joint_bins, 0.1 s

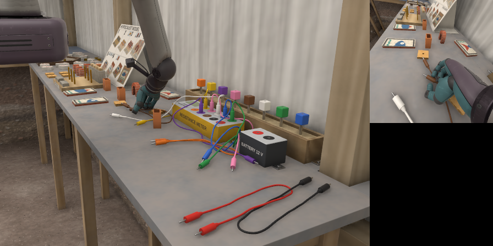R joints -28 78 -5 85 -86 -47 66, 418 337 -3, -42 21 -88, 43 90 1, 10, tips 18 30 106, 18 65 107, 6 43 74, -10 40 66, -21 39 59. Torso joints 868. Base. Camera 28 -824 352, 43 85 -31, 89 -45 1

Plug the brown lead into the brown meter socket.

128 128 128 128 128 128 128 26 128 128 128 128 128 128 128 128 128 128 128 128 128 128 128 128 128 128 128
